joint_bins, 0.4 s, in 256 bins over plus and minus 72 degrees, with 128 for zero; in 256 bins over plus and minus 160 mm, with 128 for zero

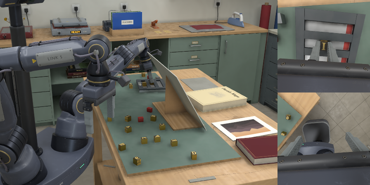R joints -16 13 11 77 -20 99 25, 416 -160 1127, 0 0 -100, 0 -100 0, 110. L joints 69 44 -53 37 53 83 -67, 154 832 912, 22 13 -97, 53 -85 0, 17. Torso joints 434. Base. Camera 930 -982 1587, -40 84 -36, 90 43 0

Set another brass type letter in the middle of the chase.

128 128 128 128 128 128 128 255 128 128 128 127 128 128 128 75 128 128 128 128
